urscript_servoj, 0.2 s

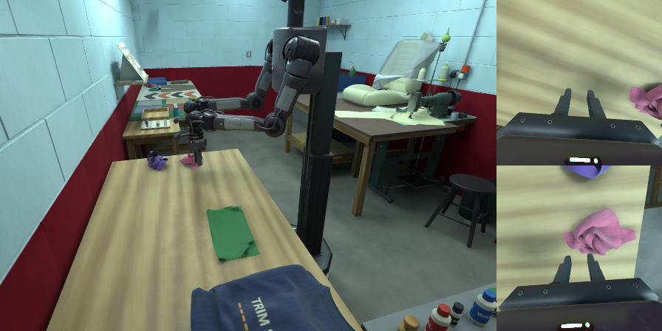R joints 22 -3 -4 70 -36 -92 33, 545 -131 922, 0 0 -100, 15 -99 0, 30. L joints 15 -4 -16 79 -3 -94 42, 515 94 922, 0 0 -100, 40 -92 0, 30. Torso joints 910. Base. Camera 405 1318 1463, -10 -90 -42, -99 11 0
servoj([0.3784, -0.0556, -0.0777, 1.2242, -0.6338, -1.6055, 0.5731]) # right
rq_move(185) # right
servoj([0.2576, -0.0724, -0.2734, 1.3753, -0.0480, -1.6391, 0.7396]) # left
rq_move(185) # left
set_torso([0.910])
set_base([0.000, 0.000, 0.0000])

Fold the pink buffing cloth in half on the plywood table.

servoj([0.3776, -0.0559, -0.0801, 1.2262, -0.6332, -1.6065, 0.5748]) # right
servoj([0.2554, -0.0721, -0.2712, 1.3783, -0.0488, -1.6391, 0.7382]) # left
set_base([0.017, -0.048, -0.0238])
